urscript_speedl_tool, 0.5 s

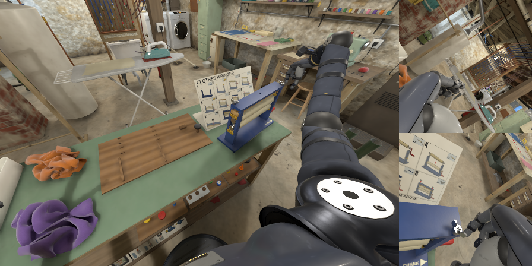R 456 309 646, 0 100 1, -6 0 100, 25, tips 15 20 125, 15 77 125, 6 44 74, -10 41 66, -21 40 59. L -465 293 99, 36 -17 92, 93 3 -36, 96, tips 15 12 123, 21 -106 124, 4 -106 125, -13 -107 122, -28 -104 102. Base. Head -26 46. Camera 582, 0 72 70, 100 0 0

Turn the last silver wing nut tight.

speedl(in_tool([0.042, -0.012, 0.000, 0.01, 0.00, 0.67]), a=5) # right
rq_move(222) # right
set_thumb([0.000, 0.000, 0.000]) # right
set_index([0.001, -0.011, -0.001]) # right
set_middle([0.000, 0.000, 0.000]) # right
set_ring([0.000, 0.000, 0.000]) # right
set_little([0.000, 0.000, 0.000]) # right
speedl(in_tool([0.000, 0.000, 0.000, 0.00, 0.00, 0.00]), a=5) # left
rq_move(0) # left
set_thumb([0.000, 0.000, 0.000]) # left
set_index([0.000, 0.000, 0.000]) # left
set_middle([0.000, 0.000, 0.000]) # left
set_ring([0.000, 0.000, 0.000]) # left
set_little([0.000, 0.000, 0.000]) # left
set_base([0.000, 0.000, -0.002])
set_head([0.00, 0.00])
